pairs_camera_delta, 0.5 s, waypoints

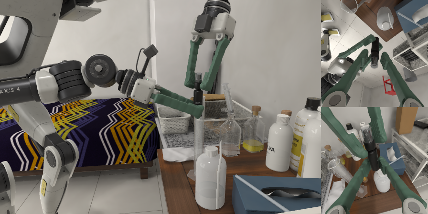R 89 5 567, 93 37 6, -4 26 -97, 21. L 92 -58 549, -24 97 3, 64 18 -74, 34. Camera 412, -2 -97 -26

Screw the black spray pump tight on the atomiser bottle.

R: position x=+0 y=+0 z=-1 rotation rx=+0.0 ry=-0.1 rz=+0.0 grip=-21 | L: position x=-1 y=-3 z=-2 rotation rx=+14.2 ry=-8.3 rz=-16.9 grip=-4
